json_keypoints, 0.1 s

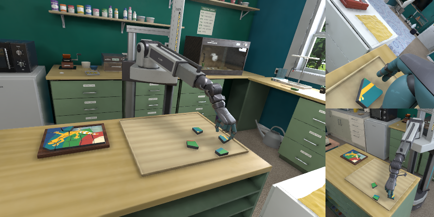R 585 466 49, 0 -1 -100, 75 66 -1, 66, tips 14 7 122, 24 88 123, 6 88 123, -9 31 78, -18 32 70. Base. Camera 1405 137 490, -92 0 -38, -4 100 9
{"arm": {"points": [585.7, 467.2, 169.3, 553.2, 437.2, 49.7, 617.7, 494.5, 48.9], "thumb": [14.4, 6.9, 122.3], "index": [23.7, 88.3, 123.0], "middle": [6.4, 87.9, 123.2], "ring": [-8.8, 31.2, 78.1], "little": [-18.4, 32.4, 70.1]}, "base": [0.0, 0.0, 0.000]}

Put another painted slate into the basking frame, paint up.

{"arm": {"points": [585.5, 467.4, 165.3, 552.9, 437.7, 45.6, 617.5, 495.1, 45.0], "thumb": [14.5, 7.0, 122.3], "index": [23.6, 87.8, 123.2], "middle": [6.4, 87.6, 123.2], "ring": [-8.8, 31.0, 77.5], "little": [-17.4, 32.1, 70.1]}, "base": [0.1, 0.1, 0.000]}
